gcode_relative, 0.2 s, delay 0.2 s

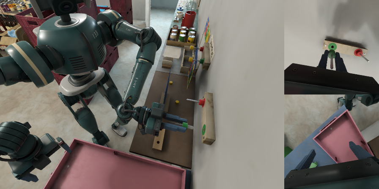R 355 -368 182, 0 0 -100, 0 100 0, 110. L 632 4 262, 91 42 -2, -42 91 1, 22. Base. Camera 684 -270 706, -43 49 -76, 76 65 0

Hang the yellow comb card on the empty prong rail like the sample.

T2 G91 G1 X0.8 Y0.4 Z-0.2 A0.0 B0.0 C0.0 S0.0
